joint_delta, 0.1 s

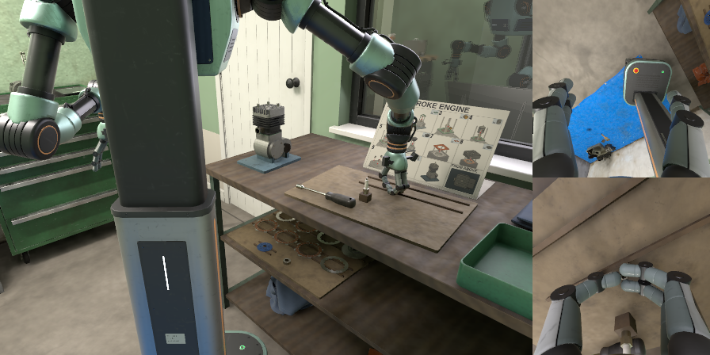R joints -22 57 70 66 -57 138, 291 -632 16, 0 0 -100, -93 -37 0, 0, tips 0 -9 129, 12 6 130, -12 7 130. L joints -29 12 134 11 -103 98, 277 253 133, 0 0 -100, 0 -100 0, 126, tips 0 75 145, 12 -74 147, -12 -74 147. Torso joints 836. Base. Camera -784 -250 540, 92 3 -40, 2 -100 -2

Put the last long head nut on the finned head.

R485504513503508511500t500500500i500500500m500500500 L500499500500500500500
